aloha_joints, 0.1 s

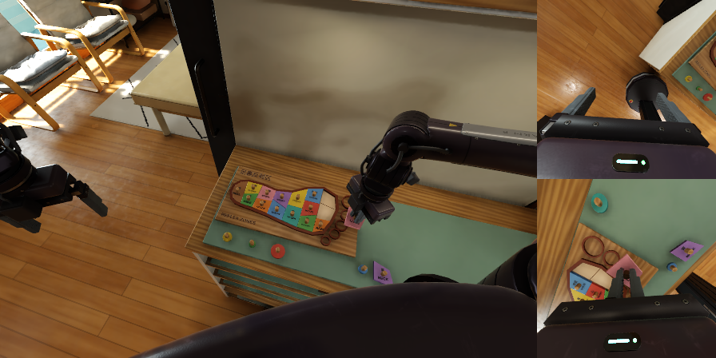R joints 79 81 -99 122 -73 -13 37, 339 -333 94, 0 0 -100, -100 -6 0, 11. L joints 136 55 -135 115 -75 20 142, 435 287 256, 0 0 -100, 0 -100 0, 110. Torso joints 796. Base. Camera 124 -22 677, 56 -17 -81, -29 -96 0
[2.376, 0.958, -2.365, 2.002, -1.304, 0.348, 2.484, 1.00, 1.375, 1.412, -1.735, 2.138, -1.280, -0.220, 0.642, 0.10, 0.796, 0.000, 0.000, 0.000]

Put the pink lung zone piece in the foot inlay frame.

[2.377, 0.959, -2.365, 2.004, -1.305, 0.348, 2.484, 1.00, 1.386, 1.227, -1.729, 2.023, -1.295, -0.203, 0.674, 0.00, 0.796, 0.000, 0.000, 0.000]
